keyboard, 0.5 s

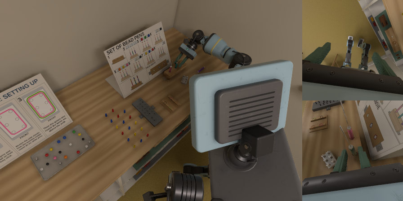R 246 890 877, -56 64 -53, -69 -1 72, 28. L 123 697 73, 0 100 0, 10 0 100, 110. Base. Camera 1741, 7 83 55, 100 -8 0

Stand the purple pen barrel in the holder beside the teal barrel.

R> d32 r15 w15 i9 l10
